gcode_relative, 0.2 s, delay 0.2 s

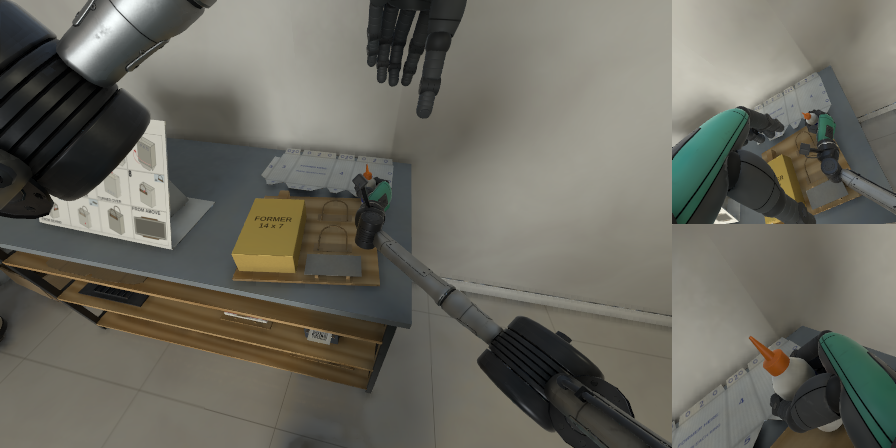R 761 -77 69, 85 42 -33, 47 -87 12, 2, tips 15 34 122, 20 54 124, 4 49 123, -12 55 121, -27 86 110. L 493 -90 399, -2 1 -100, -100 -1 2, 96, tips 15 11 123, 21 -104 125, 4 -105 125, -12 -105 122, -28 -104 103. Base. Head 0 34. Camera 169 0 495, 71 0 -70, 0 -100 0

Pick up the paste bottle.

T1 G91 G1 X-10.6 Y-38.1 Z22.5 A0.2 B0.1 C-1.9 S0.0
T2 G91 G1 X16.5 Y24.3 Z1.0 A0.5 B4.2 C0.9 S62.8
T2 M100 (thumb) 0.2 -9.3 0.1
T2 M100 (index) -0.1 8.0 -0.1
T2 M100 (middle) 0.0 8.4 0.0
T2 M100 (ring) 0.0 8.4 0.0
T2 M100 (little) 1.0 5.3 2.3
